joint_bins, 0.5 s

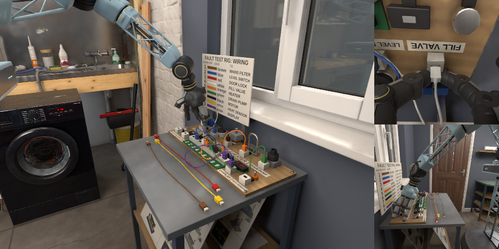R joints -43 71 -43 88 -97 -31 46, 867 200 65, 35 4 -93, -5 100 2, 9, tips 0 -19 175, 30 94 177, 0 13 178, -30 98 175. Torso joints 649. Base. Camera 354 -707 447, 40 84 -36, 90 -44 -2

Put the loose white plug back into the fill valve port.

129 129 129 128 130 129 126 0 128 128 128 128 128 128 128 128 128 128 128 128 128 128 128 128
